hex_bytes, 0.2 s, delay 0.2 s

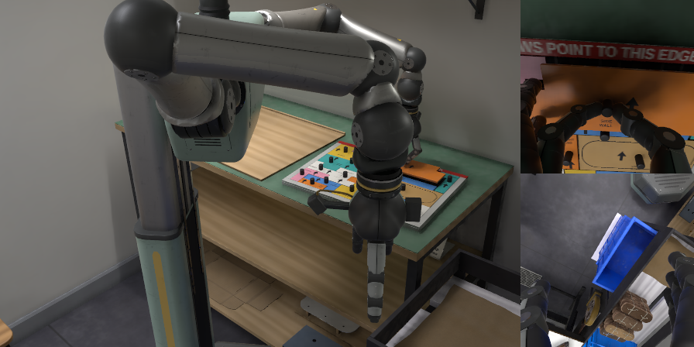R 140 534 653, 0 100 0, 15 0 99, 126, tips 0 -75 145, 23 74 147, 0 74 147, -23 74 147. L 405 818 1557, -2 100 -2, 76 0 -65, 7, tips 0 13 144, 23 -77 145, 0 -11 146, -23 -78 145. Base. Camera 873, -2 48 88, 100 5 0

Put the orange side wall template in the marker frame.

80080080080080080000080080080080080080080080080080080080080980680A800800800FFF800800800800800800800800800800800800800800800
